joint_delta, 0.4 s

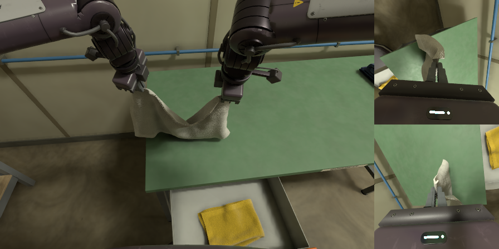R joints 128 26 -123 107 -64 7 85, 544 -120 1111, 37 -4 -93, -92 13 -37, 5. L joints 111 37 -104 96 -74 -1 42, 588 149 1109, 37 -4 -93, 89 -29 36, 4. Torso joints 796. Base. Head 0 52. Camera 132 0 1499, 61 0 -79, 0 -100 0

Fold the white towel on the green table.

R521542472468533503362495 L556496465541504498621496 T498 B500500500
